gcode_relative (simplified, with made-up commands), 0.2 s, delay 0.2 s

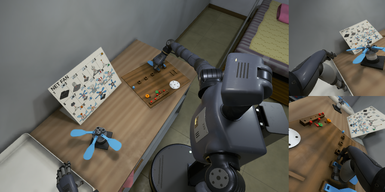R 305 -648 32, 2 2 -100, 70 71 3, 12, tips 17 28 107, 17 66 108, 7 44 74, -10 40 66, -21 39 60. L 668 213 151, 16 -54 -82, -67 55 -50, 96, tips 15 12 123, 21 -106 124, 4 -106 125, -13 -107 122, -28 -104 102. Base. Camera 358 361 1088, 2 -57 -82, -99 -11 5

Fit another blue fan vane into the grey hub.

T1 G91 G1 X-0.3 Y-0.2 Z-0.6 A0.0 B0.0 C0.0 S12.9
